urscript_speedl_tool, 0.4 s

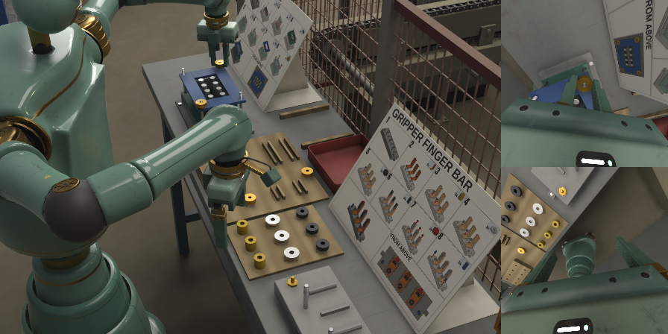R -56 822 907, -1 100 0, -26 -1 -97, 110. L -112 921 1711, 2 100 -1, 97 -2 -26, 28. Base. Camera 1041, -1 61 79, 100 2 0

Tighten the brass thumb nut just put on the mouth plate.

speedl(in_tool([0.000, 0.000, 0.000, 0.00, 0.00, 0.00]), a=5) # right
rq_move(0) # right
speedl(in_tool([-0.001, 0.000, 0.001, 0.00, 0.00, 2.09]), a=5) # left
rq_move(208) # left
set_base([0.000, 0.000, 0.000])
